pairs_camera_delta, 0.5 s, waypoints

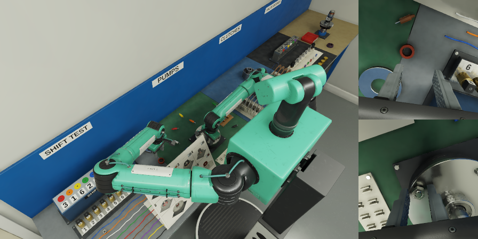R 183 134 1435, 2 63 77, -62 -60 51, 27. L -113 181 1299, 2 64 77, -56 64 -52, 45. Base. Camera 1273, -2 -64 -77

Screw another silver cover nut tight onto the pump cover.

R: position x=-1 y=+0 z=+0 rotation rx=+0.5 ry=+16.5 rz=+19.8 grip=-27 | L: position x=+0 y=+0 z=+0 rotation rx=+0.1 ry=-0.1 rz=-0.1 | base forward=+0 left=+0 turn_left=+0.0
